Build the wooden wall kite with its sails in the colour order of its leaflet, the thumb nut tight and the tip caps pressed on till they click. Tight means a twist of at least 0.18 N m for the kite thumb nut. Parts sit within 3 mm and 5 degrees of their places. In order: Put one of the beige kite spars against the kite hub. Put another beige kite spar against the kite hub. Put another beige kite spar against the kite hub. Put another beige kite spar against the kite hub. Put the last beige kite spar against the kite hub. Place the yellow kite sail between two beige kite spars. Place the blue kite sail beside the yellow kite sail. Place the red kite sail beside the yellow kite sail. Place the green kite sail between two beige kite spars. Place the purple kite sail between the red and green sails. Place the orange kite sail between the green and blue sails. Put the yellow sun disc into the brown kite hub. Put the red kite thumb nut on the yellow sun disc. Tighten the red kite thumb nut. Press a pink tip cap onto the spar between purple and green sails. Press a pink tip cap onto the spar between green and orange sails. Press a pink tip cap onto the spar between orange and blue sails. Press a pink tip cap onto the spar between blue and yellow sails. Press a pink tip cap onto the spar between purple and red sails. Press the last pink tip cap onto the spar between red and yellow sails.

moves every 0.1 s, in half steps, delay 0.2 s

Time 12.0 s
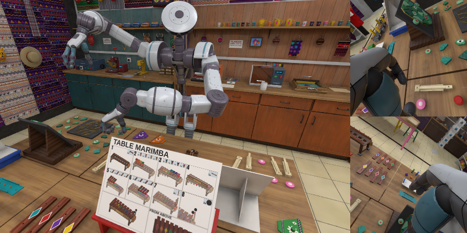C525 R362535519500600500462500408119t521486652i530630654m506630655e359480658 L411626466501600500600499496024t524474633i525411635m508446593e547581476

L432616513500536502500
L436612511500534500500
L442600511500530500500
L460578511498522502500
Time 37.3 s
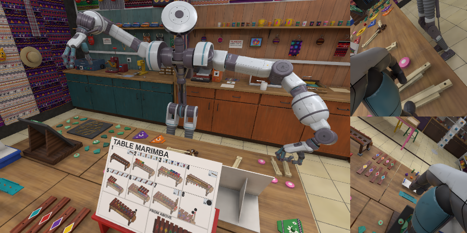C525 R362535519500600500462500408119t521486652i530630654m506630655e359480658 L666668460500600500594500465024t524473633i525410635m508446593e664548530

L504540496t500497499i500503499m500500499
L504540496t500499500i500501500m500500501
L504530498m500500501
L504518500t500497499i500503499m500500498
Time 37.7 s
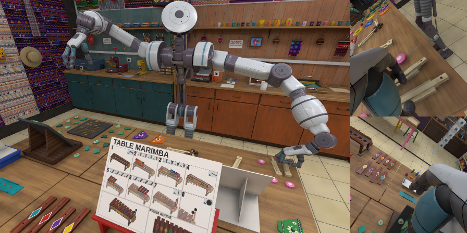C525 R362535519500600500462500408119t521486652i530630654m506630655e359480658 L667675459500600500593501462021t524471633i525413635m508446592e661553527

L506508498t500501500i500500501m500500499
L506508498t500498500i500503500m500500499
L504510498t500500501i500500501m500500501
L502512498m500500501
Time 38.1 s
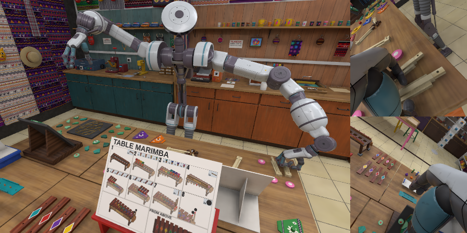C525 R362535519500600500462500408119t521486652i530630654m506630655e359480658 L669678459500600500593500462019t524470633i525414635m508446592e660556525

Li500499500
L502504500
hold
hold
L502502500t500498500i500501501
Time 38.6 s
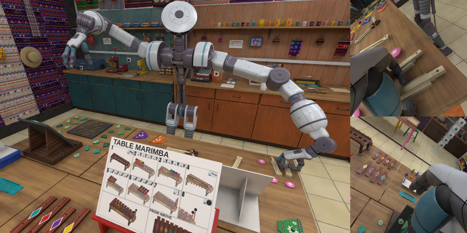C525 R362535519500600500462500408119t521486652i530630654m506630655e359480658 L669679459500600500593500462019t524469633i525414634m508446593e659558525

Lt500495500i501504501
hold
Li500505501
Li500505500
Lt500501500i499500500
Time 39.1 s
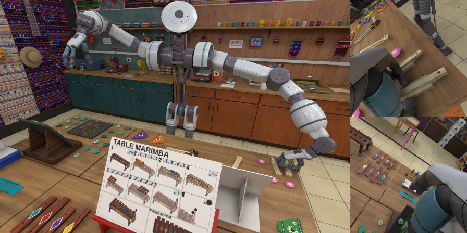C525 R362535519500600500462500408119t521486652i530630654m506630655e359480658 L669679459500600500593500462012t524465634i526418635m508446593e659558525

Lt500500499i500502499m500500499
Lt501496498i501504498m500500496
L500498500t500494497i501507497
L500470500i501506498m500500496
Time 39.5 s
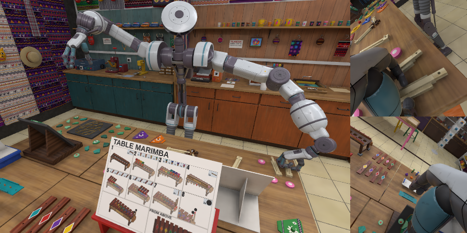C525 R362535519500600500462500408119t521486652i530630654m506630655e359480658 L669679459500600500593500462011t524465633i526420634m508446591e659558525

L492438496500498500500t500493498i501507498m500500496
L464414483498490500500m500500496
L429414469500480500500t501493498i501508498m500500496
L401432458500470500500t501492497m500500496
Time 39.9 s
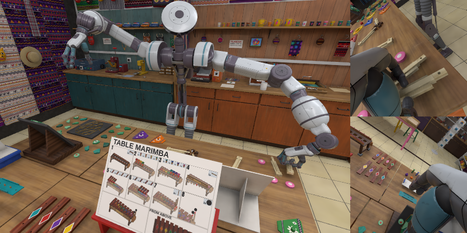C525 R362535519500600500462500408119t521486652i530630654m506630655e359480658 L666668457500600500594500465010t524464633i526421635m508445586e663549529

L385456450500464502500m500500496
L379472446500462502500
L377476444500462502500m500499497
L375478444498462502500
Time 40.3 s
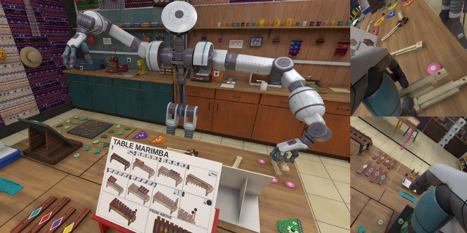C525 R362535519500600500462500408119t521486652i530630654m506630655e359480658 L643657448501600500599499488010t524464633i526421635m509445581e665542533

L375478447498462502500
L375478448498460502500
L375478450498460502500
L371484467496458502500
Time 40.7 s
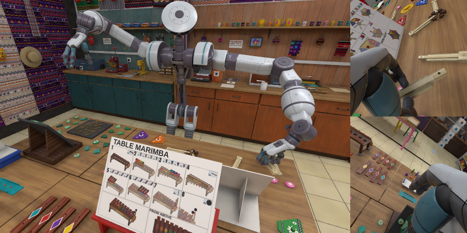C525 R362535519500600500462500408119t521486652i530630654m506630655e359480658 L618652437501600501599499516010t524464633i526421635m509444579e665543531

L374490487496456502500
L396498516496458502500
L421504538498464500500
L435510551498468500500t501492498i502509496
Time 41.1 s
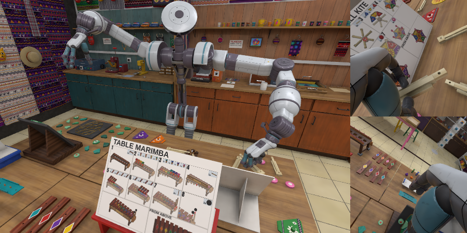C525 R362535518500600500462500408119t521486652i530630654m506630655e359480658 L593650434501600501589499545010t524464633i526421635m509444579e664543530

L441514553498472502500
L453514555498476502500
L461514555498478502500
L461514557498478500500
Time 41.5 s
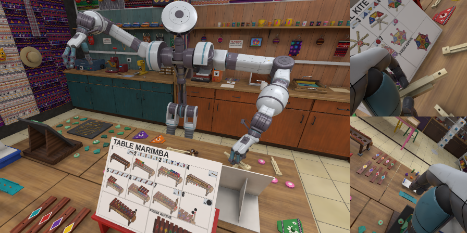C525 R362535519500600500462500408119t521486652i530630654m506630655e359480658 L580652446501600500577499564010t524464633i527421635m509444579e666540534

L461514559500478500500
L461514559500476500500
L463514557498476500500
L459514559498476502500
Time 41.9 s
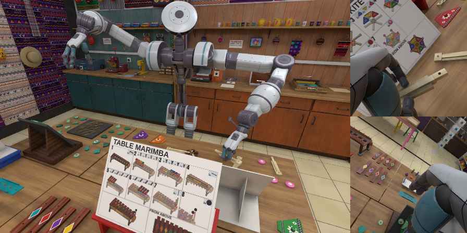C525 R362535519500600500462500408119t521486652i530630654m506630655e359480658 L573655457501600501567499575010t524464633i527421635m509444579e667539535

L453518569500472502500
L444524583500468500500
L440532589498464500500
L440546587498464500500e473560459
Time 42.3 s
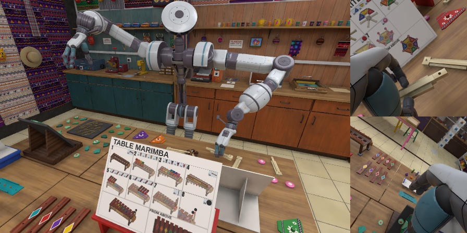C525 R362535519500600500462500408119t521486652i530630654m506630655e359480658 L563659472500600501550500586010t524464633i527421635m509444579e666542534

L451556569500472500500e469564457
L469558539500484500500e471558465
L490548516500494498500
L500524502
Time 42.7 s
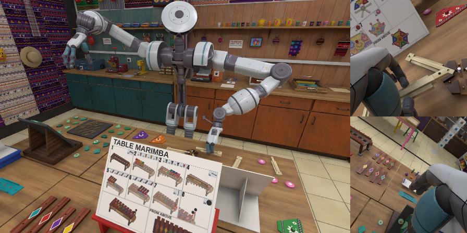C525 R362535519500600500462500408119t521486652i530630654m506630655e359480658 L554669486499600500532500595010t524464633i527421635m509444579e661554527

hold
hold
hold
L498512500498496502500
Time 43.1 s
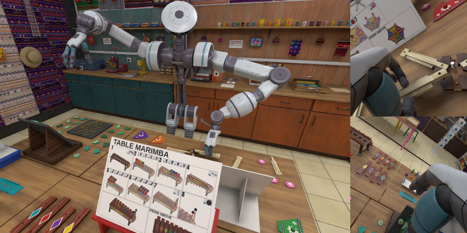C525 R362535519500600500462500408119t521486652i530630654m506630655e359481658 L554672486500600500532500595010t524464633i527421635m509444579e660556526

L498522500498490504500
L498524500498492504500
L498514498
L500508498
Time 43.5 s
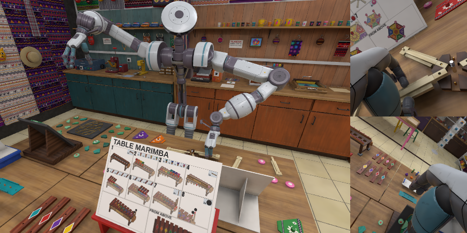C525 R362535519500600500462500408119t521486652i530630654m506630655e359481658 L553676486498600499528502596010t524464633i527421635m509444579e659559525

L500506498
L498506498
L498506498
L500508500
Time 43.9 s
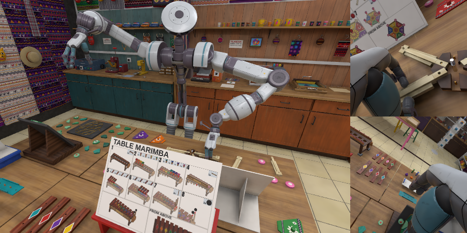C525 R362535519500600500462500408119t521486652i530630654m506630655e359481658 L553677486498600498528502596010t524464633i527421635m509444579e658560525

L502510504
L502508504
hold
hold
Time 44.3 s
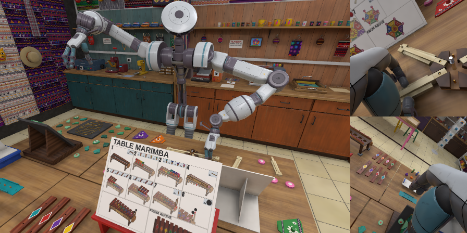C525 R362535519500600500462500408119t521486652i530630654m506630655e359480658 L553678486498600498528502596010t524464633i527421635m509444579e658561525

hold
Lt501496499i501505498
L500502502t500500501i500501500
Lt500501500i500499500
hold
L500500500t500501500i500499500
L500498500t500502500i500499500
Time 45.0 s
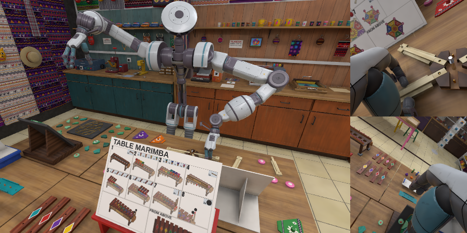C525 R362535519500600500462500408119t521486652i530630654m506630655e359481658 L553679486498600498528502596012t525465633i527420635m509444579e658561525

L500494500t500506501i499495500m500500501
L500486500t500509500i498490499m500501506
L502462498500498500500t500506500i499493500m500500507
L508440496500494500500t500502499m500500507
L532432487502474498500t500499500m500500507
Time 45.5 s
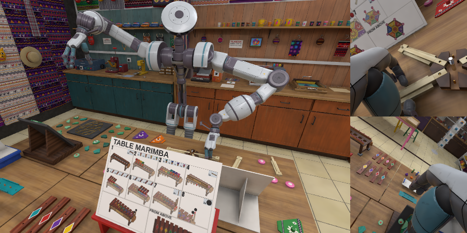C525 R362535519500600500462500408119t521486652i530630654m506630655e359481658 L553676486498600499528502596023t524473634i525412635m509445583e659559526

L558438481502452498500m500501506
L573458473500436498500m500501505
L581482470500432498500
L581498470502430498500m500500501
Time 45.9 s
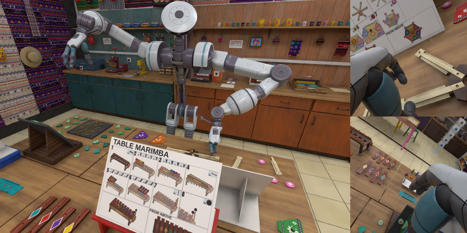C525 R362535519500600500462500408119t521486652i530630654m506630655e359481658 L561663483499600499504501600024t524473633i525411635m508446591e663551529

L583502468502430498500
L583502468502430498500
L583502470500430498500
L579506470500432498500
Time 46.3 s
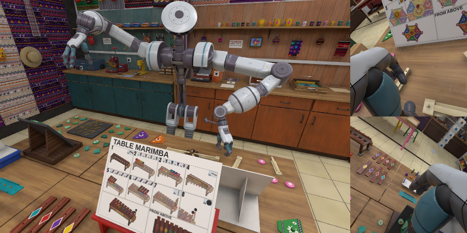C525 R362535519500600500462500408119t521486652i530630654m506630655e359481658 L578662477499600500455500589023t524473633i525411635m508446593e663550530

L572514475500438496500
L552526481500456496500
L528534489500476498500
L512524496500490498500
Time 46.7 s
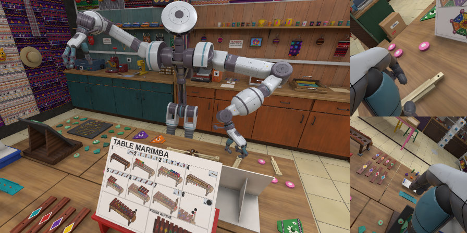C525 R362535519500600500462500408119t521486652i530630654m506630655e359481658 L594664471499600500420499560023t524473633i525411635m508446593e662551528

hold
L500500500
hold
L498504500
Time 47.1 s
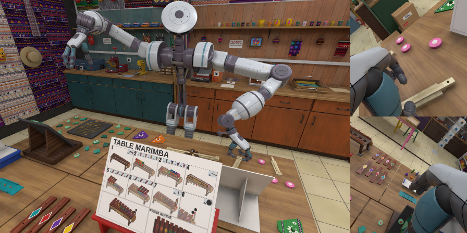C525 R362535519500600500462500408119t521486652i530630654m506630655e359481658 L596668470500600500416500554023t524473633i525411635m508446593e661553527

L494516498502502500500e494504490
L490530496
L492542496500502500500
L498552502
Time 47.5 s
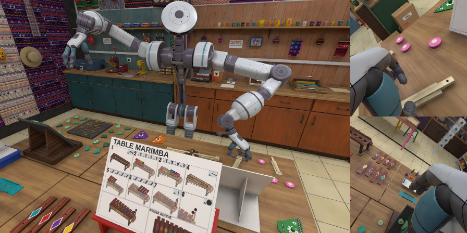C525 R362535519500600500462500408119t521486652i530630654m506630655e359480658 L596670470500600500416500555023t524473633i525411635m508446593e660555525

L500540500
L500524500
hold
hold
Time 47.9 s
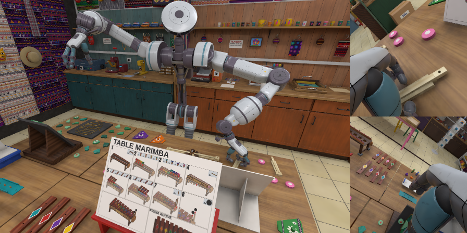C525 R362535519500600500462500408119t521486652i530630654m506630655e359480658 L595679470500600500417500555023t524473633i525411635m508446593e658559524

Li499500501
hold
Lt500498500i500501501
Lt500495500i501504501
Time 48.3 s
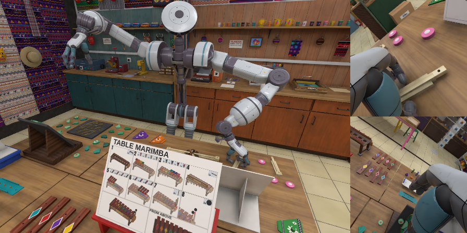C525 R362535519500600500462500408119t521486652i530630654m506630655e359480658 L595679470500600500417500555023t524473633i525411635m508446593e658559524

hold
Li500505501
Lt500498500i500505501
Li500505500
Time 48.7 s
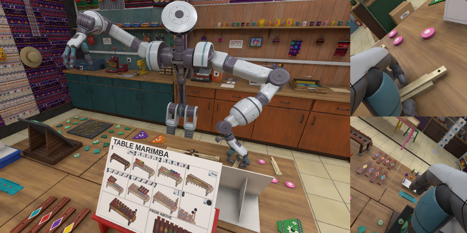C525 R362535519500600500462500408119t521486652i530630654m506630655e359480658 L595679470500600500417500555017t524468633i526414635m508446593e658559524

Lt500498500i501505500
Lt500497500i501505501
hold
Lt500500499i500501500
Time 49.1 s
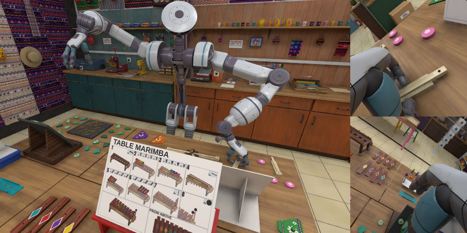C525 R362535519500600500462500408119t521486652i530630654m506630655e359480658 L595679470500600500417500555013t525466633i526420635m508446593e658559524

Lt500497498i500503498m500500497
Lt501493497i501506497m500501496
L498498502m500500496
L498472502t500492498i501507498m500500496
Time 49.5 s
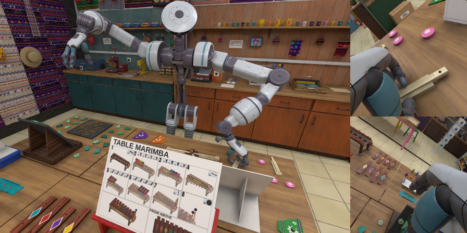C525 R362535519500600500462500408119t521486652i530630654m506630655e359480658 L595679470500600500417500555011t525466633i526421634m509446591e658559524

L494442504500502500500i501508498m500500496
L471424527500506500500m500500496
L443426553500508500500i501508497m500500496
L417450574500512500500
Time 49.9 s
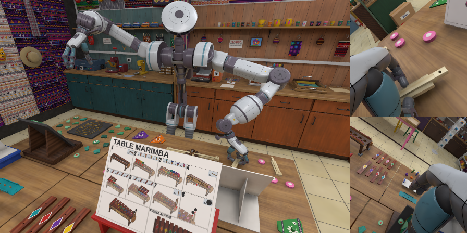C525 R362535519500600500462500408119t521486652i530630654m506630655e359480658 L594671471500600500417500556010t524465633i526422635m509446586e660555526

L406478584502514500500t501492497m500500496e477536474
L402496590502516500500e465556467
L402500588500516500500e453568461
L400504592502516500500m500498498
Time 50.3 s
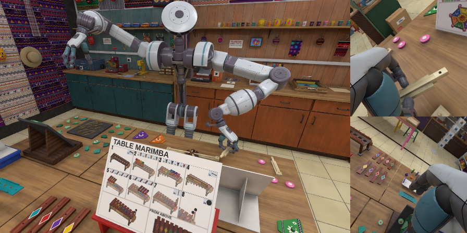C525 R362535519500600500462500408119t521486652i530630654m506630655e359480658 L577662487500600500423500564010t524465633i526422635m509446581e656561522

L402508592502514500500
L408524586502514500500
L419538574502512500500e429596473
L449548547502508500500e448568485
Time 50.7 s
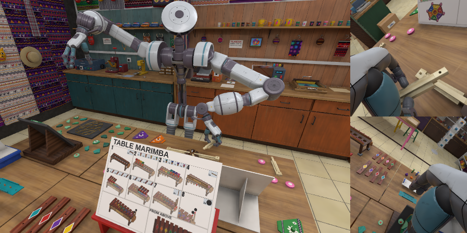C525 R362535519500600500462500408119t521486652i530630654m506630655e359480658 L557663505500600500430500572011t524465633i526422635m509444579e644579515

L478548520e474538497
L496530504e492514502
L502512502e498502502
hold
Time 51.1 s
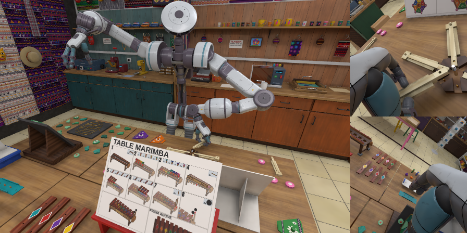C525 R362535519500600500462500408119t521486652i530630654m506630655e359480658 L548672514500600500434500575011t524465633i526422635m509444579e637589513

L500500500
L500504500500500500500
L500512498496498498500
L500520498494494498500
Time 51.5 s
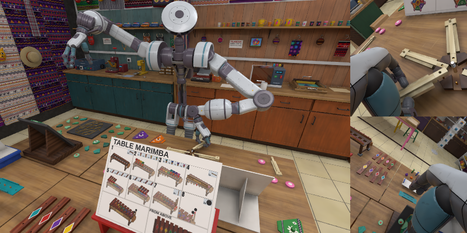C525 R362535519500600500462500408119t521486652i530630654m506630655e359480658 L548673514500600500434500575011t524465633i526422635m509444579e637589513

L500520498
L502514498
L502508498
L502506498
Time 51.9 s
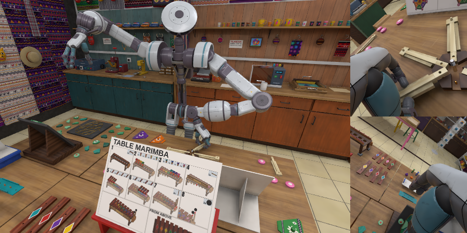C525 R362535519500600500462500408119t521486652i530630654m506630655e359480658 L548676513501600498432502573011t524465633i526422635m509444579e635592513

L502506498
L502506498
L500508500
L498510504
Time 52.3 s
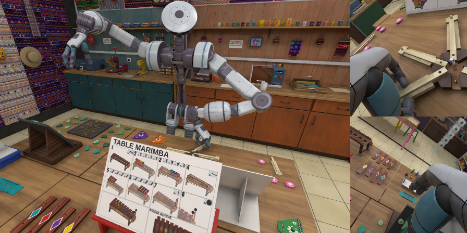C525 R362535519500600500462500408119t521486652i530630654m506630655e359480658 L548677513501600498432502573011t524465633i526422635m509444579e636592514

L498508504
L498504502
hold
hold
